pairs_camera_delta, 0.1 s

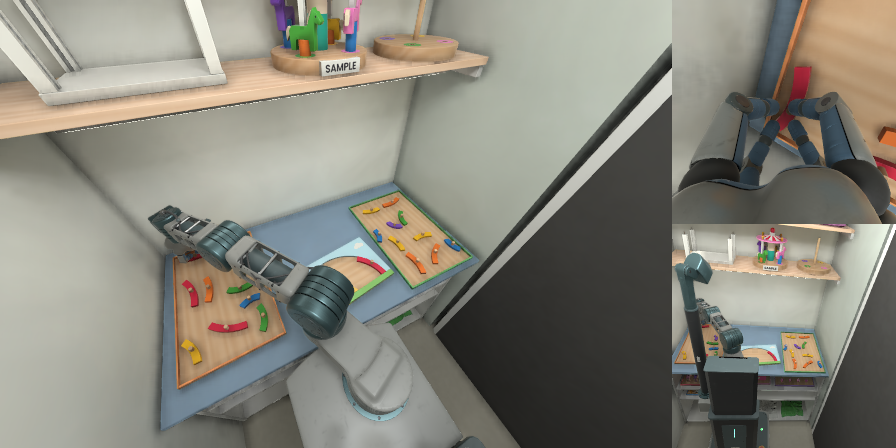R -581 105 899, -28 45 85, 0 89 -46, 24, tips 0 -22 157, 21 0 157, 0 21 157, -22 0 157. Base. Camera 784, 0 -69 -73

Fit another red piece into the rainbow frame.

position x=+0 y=+8 z=+10 rotation rx=+0.0 ry=+0.3 rz=+0.3 grip=+1 thumb thumb_x=+0 thumb_y=+0 thumb_z=+0 index index_x=+0 index_y=+0 index_z=+0 middle middle_x=+0 middle_y=+0 middle_z=+0 ring ring_x=-1 ring_y=+0 ring_z=+0 | base forward=+0 left=+0 turn_left=+0.0
